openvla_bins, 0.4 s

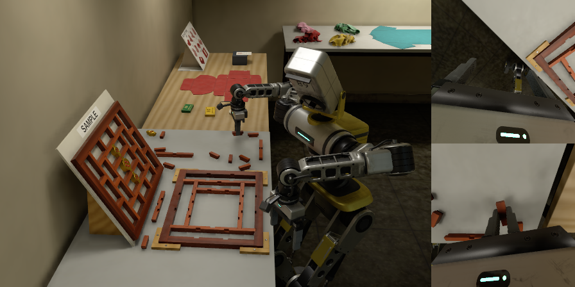R 106 -56 2148, 2 88 48, -15 -47 87, 15. L 201 260 1292, 2 88 48, -42 -43 80, 110. Base. Camera 1028, -2 -88 -48

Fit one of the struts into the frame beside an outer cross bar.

106 149 79 129 135 131 0 128 128 128 128 128 128 255 128 128 128
